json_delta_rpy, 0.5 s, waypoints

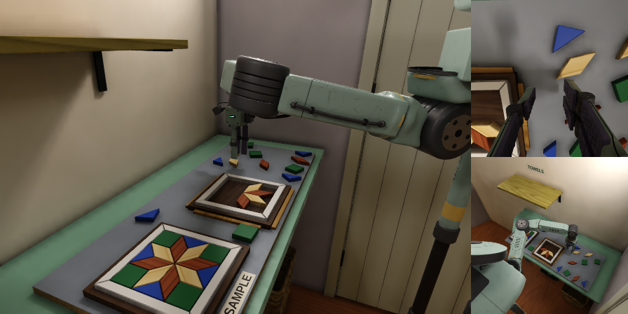R 703 -150 836, -1 1 -100, -2 -100 -1, 40. Base. Camera 371 670 1164, 36 -86 -37, -92 -39 2

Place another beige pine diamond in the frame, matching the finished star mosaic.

{"arm": {"position": {"x": 48.0, "y": -88.3, "z": 0.0}, "rotation": {"roll": -0.4, "pitch": -0.5, "yaw": -38.4}}, "base": {"forward": 0.1, "left": 0.2, "turn_left": 0.0}}
